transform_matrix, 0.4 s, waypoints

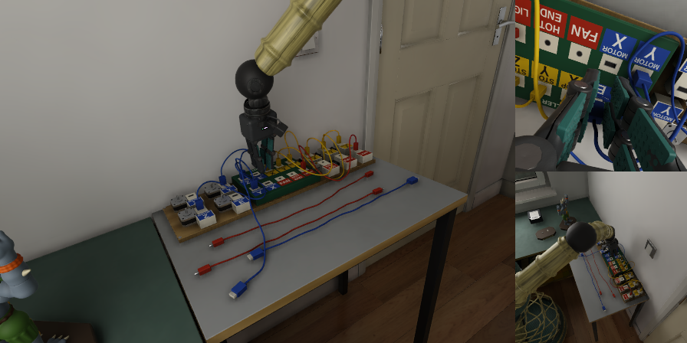R 817 -10 817, 17 -9 -98, 8 99 -7, 16. Base. Camera 182 390 1174, 76 -46 -46, -56 -82 -11
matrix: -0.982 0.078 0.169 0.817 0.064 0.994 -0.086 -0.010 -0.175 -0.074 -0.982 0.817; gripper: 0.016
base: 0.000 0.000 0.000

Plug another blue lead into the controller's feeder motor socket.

matrix: -0.965 0.094 0.246 0.845 0.091 0.996 -0.025 -0.014 -0.247 -0.002 -0.969 0.796; gripper: 0.000
